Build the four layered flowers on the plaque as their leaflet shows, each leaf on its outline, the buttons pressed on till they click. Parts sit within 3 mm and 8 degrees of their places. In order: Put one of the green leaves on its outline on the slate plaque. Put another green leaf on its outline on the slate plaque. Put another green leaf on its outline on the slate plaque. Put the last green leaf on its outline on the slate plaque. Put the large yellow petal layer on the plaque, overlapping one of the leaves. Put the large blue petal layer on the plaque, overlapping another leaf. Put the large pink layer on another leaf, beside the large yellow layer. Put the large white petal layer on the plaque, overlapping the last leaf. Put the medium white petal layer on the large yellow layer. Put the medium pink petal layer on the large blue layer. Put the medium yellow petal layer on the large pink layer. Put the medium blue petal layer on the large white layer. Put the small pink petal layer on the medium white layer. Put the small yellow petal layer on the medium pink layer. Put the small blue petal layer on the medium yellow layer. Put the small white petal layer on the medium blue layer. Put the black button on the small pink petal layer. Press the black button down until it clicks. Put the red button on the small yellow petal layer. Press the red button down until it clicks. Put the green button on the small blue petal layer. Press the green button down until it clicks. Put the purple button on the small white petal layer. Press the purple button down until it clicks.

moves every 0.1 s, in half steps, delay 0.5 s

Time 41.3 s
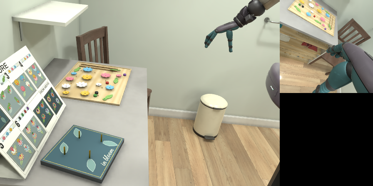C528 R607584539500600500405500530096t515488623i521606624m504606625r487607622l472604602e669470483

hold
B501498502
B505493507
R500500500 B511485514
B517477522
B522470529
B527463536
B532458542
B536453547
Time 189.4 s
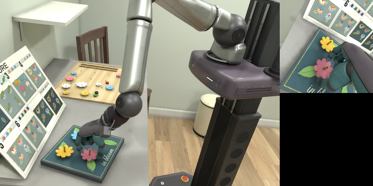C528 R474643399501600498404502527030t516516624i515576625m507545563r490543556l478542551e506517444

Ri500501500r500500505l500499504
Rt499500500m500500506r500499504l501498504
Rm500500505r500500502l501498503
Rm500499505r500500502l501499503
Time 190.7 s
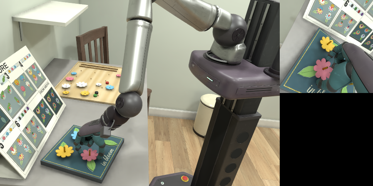C528 R474643399501600498404502527035t515513624i515581625m507543574r490541565l479539559e506517444

R471466617
R467480638500506500500
R465490649502508499500e508472590
R465496652502508499500
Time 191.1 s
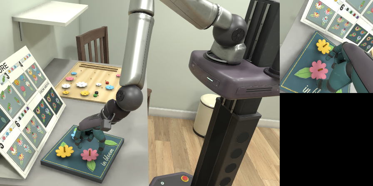C528 R473634403501600498404501528035t515513624i515581625m507543574r490541566l479539559e508511448

R463498653502508499500
R463498653500508500500
R463500653500508500500e514490582
R465504652500508500500e513498583
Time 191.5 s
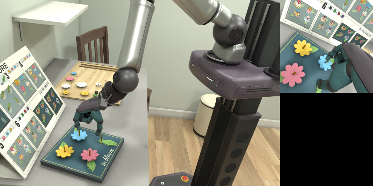C528 R469631420501600498405501530035t515513624i515581625m507543574r490541566l479539559e510504460

R463514651500508500500e509508578
R465526649503508500500e505520576
R467532648503510500500e503528573
R465532647503510500500
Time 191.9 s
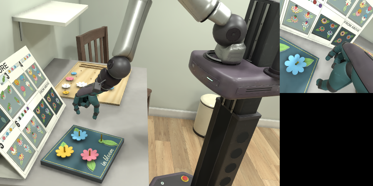C528 R462631447501600498406502535035t515513624i515581625m507543574r490541566l479539559e511501474

R464526648501510502500
R465520649501508502500
R463516651500508500500e509526558
R465514652500508500500
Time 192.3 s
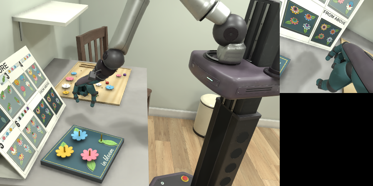C528 R456635470501600499408502539035t515513624i515581625m507543574r490541566l479539559e513503486

R463512651500508500500
R465508649501508502500
R466504644
R469500631503506500500
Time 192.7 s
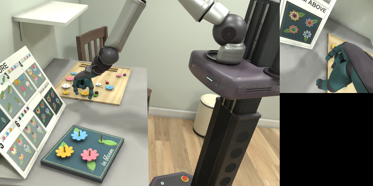C528 R451638490501600500410501543035t515513624i515581625m507543574r490541566l479539559e514507495

R475500607
R481500577
R488502547501502502500
hold
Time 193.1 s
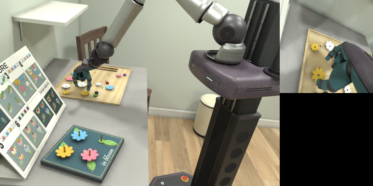C528 R445640514502600500412502547035t515513624i515581625m507543574r490541566l479539559e514512501

hold
hold
R503498500
hold
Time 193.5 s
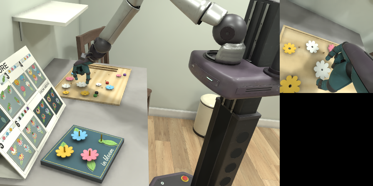C528 R441641528502600500412502548035t515513624i515581625m507543574r490541566l479539559e512515500

hold
R504510499
R506520501500500503500e513520540
R506530501e516530551
R504532502e515534549
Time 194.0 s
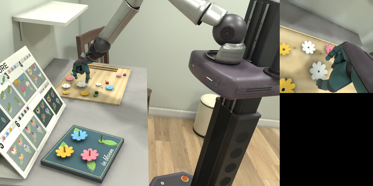C528 R441641530501600500413501549035t515513624i515581625m507543574r490541566l479539559e512516501

R503526500e506530531
R503520498498500501500e502520516
hold
hold
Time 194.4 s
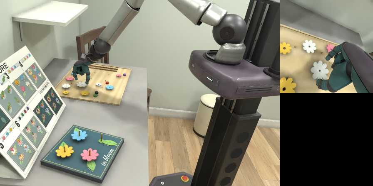C528 R441644530501600500413500549035t515513624i515581625m507543574r490541566l479539559e513518505

R502500499
Rt500505500i500495500
hold
Rt500505500i500495500
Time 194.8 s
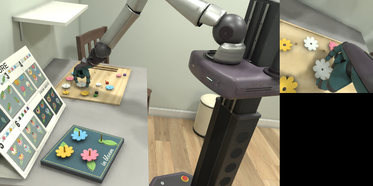C528 R441647530500600500413500549035t515513624i515581625m507543574r490541566l479539559e514522509

Rt500499500i500499500
Rt500503500i500496500
Rt501508499i501492499m500500497r500500497l500501498
Rt501511499i501491499l501500497
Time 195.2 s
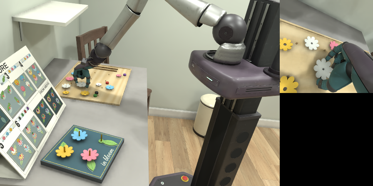C528 R441648530500600500413500549030t515516624i515578625m507543574r490541566l479539559e514522509

Rt501511499i501490499m500500497r500500497l501501497
Rm500500497r500500497l501501498
Ri501490499m500500497l501501498
Rm500500497r500500497l500500498
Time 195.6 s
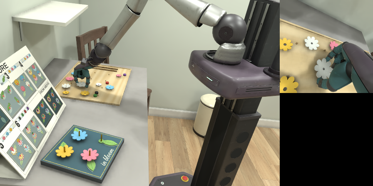C528 R441648530500600500413500549029t515516624i515576625m507543573r490541565l478539559e514522509

Rm500500497l500500498
Rm500500497r500501497l500500498
hold
Rm500500497r500501497l500501498
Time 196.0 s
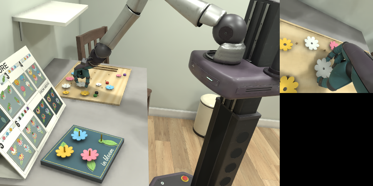C528 R441648530500600500413500549027t515518624i515576625m507543569r490541561l479540555e514522509

hold
hold
R503500498m500501499r499501499l500501499
R505498496
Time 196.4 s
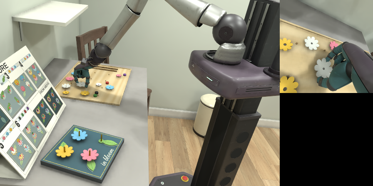C528 R441648530500600500413500549027t515518624i515575625m507543565r490541558l479540553e514522509

hold
hold
hold
R502486499
R504472495
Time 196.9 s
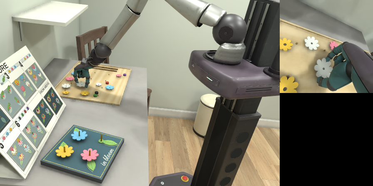C528 R441648530500600500413500549027t515518624i515575625m507544563r490542556l478542551e514522509

R511460474500498500500
R521458449
R532464416500496500500
R542474390500494500500e517462500
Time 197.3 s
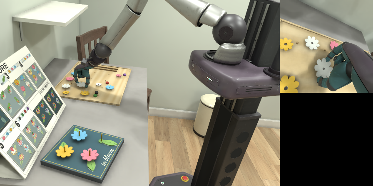C528 R441647529500600500413500549027t515518624i515575625m507544563r490542556l478542551e514522509

R549482373500492500500e513468498
R551486366500492500500e507474490
R550486364500492500500e500474477
R550484364500492500500e496476468
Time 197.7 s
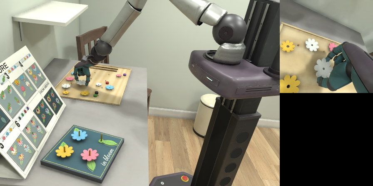C528 R443642524500600500412500548027t515518624i515575625m507544563r490542556l478542551e516515507

R552482363500492500500e491476462
R553480365500492500500e488476454
R553480365500492500500e486478448
R550478364500492500500e485480444
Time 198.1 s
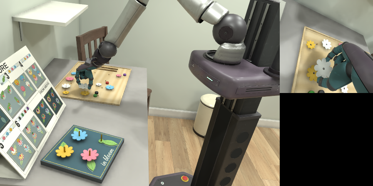C528 R450639506500600500411500545027t515518624i515575625m507544563r490542556l478542551e518510506

R551474366500492500500e487480440
R551470366500492500500e488478434
R553472367500492500500e486482432
R551478366500492500500e483490428
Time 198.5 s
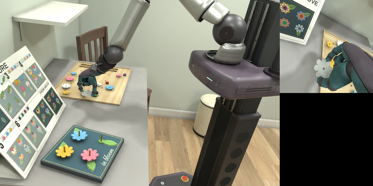C528 R457637485500600500409500541027t515518624i515575625m507544563r490542556l478542551e516507500

R553488365499492498500e479500426
R551494366500492500500e475510421
R553500365500492500500e474516417
R551502369502492499500e476522415
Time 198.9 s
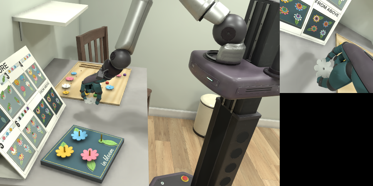C528 R465633464499600500407499537027t515518624i515575625m507544563r490542556l478542551e514503490

R547506379
R540510397500494500500
R529514425
R519516453
